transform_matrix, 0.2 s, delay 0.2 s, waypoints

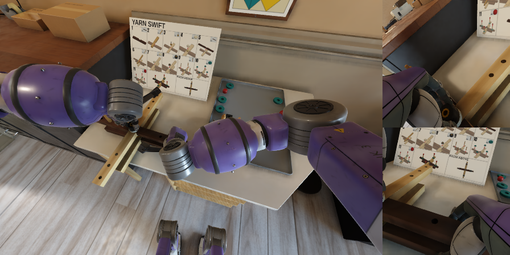R 412 126 23, 8 41 -91, 98 -20 0, 35, tips 15 22 124, 22 72 125, 4 72 124, -12 68 121. L 438 254 91, 0 0 -100, -48 -88 0, 24, tips 14 -28 124, 23 -67 125, 5 -66 124, -10 -40 61. Base. Head 7 56. Camera 184 8 493, 55 7 -83, 12 -99 0
right matrix: 0.180 0.980 0.083 0.412 0.889 -0.198 0.413 0.126 0.422 0.000 -0.907 0.023; gripper: 0.035; thumb: 0.015 0.022 0.124; index: 0.022 0.072 0.125; middle: 0.004 0.072 0.124; ring: -0.012 0.068 0.121
left matrix: 0.877 -0.481 0.002 0.438 -0.481 -0.877 -0.003 0.254 0.003 0.002 -1.000 0.091; gripper: 0.024; thumb: 0.014 -0.028 0.124; index: 0.023 -0.067 0.125; middle: 0.005 -0.066 0.124; ring: -0.010 -0.040 0.061
base: 0.000 0.000 0.000
head: 0.118 0.981

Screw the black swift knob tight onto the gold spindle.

right matrix: 0.178 0.980 0.083 0.412 0.889 -0.197 0.413 0.127 0.421 0.000 -0.907 0.023; gripper: 0.020; thumb: 0.015 0.047 0.117; index: 0.021 0.057 0.121; middle: 0.003 0.065 0.122; ring: -0.012 0.066 0.121
left matrix: 0.145 -0.989 -0.002 0.437 -0.989 -0.145 -0.001 0.255 0.000 0.002 -1.000 0.089; gripper: 0.010; thumb: 0.019 -0.062 0.110; index: 0.021 -0.049 0.119; middle: 0.005 -0.051 0.118; ring: -0.010 -0.041 0.058
head: 0.119 0.980
